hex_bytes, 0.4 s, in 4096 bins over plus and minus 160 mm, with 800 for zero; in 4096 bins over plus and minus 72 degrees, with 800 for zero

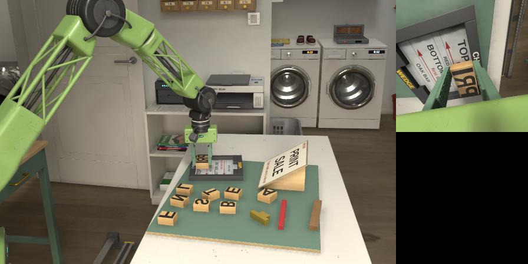R -7 619 1432, 0 100 0, -100 0 6, 45. Base. Camera 651, -1 33 94, 100 3 0

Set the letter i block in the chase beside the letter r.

7FD8098027F67FE7FE6C6800800800
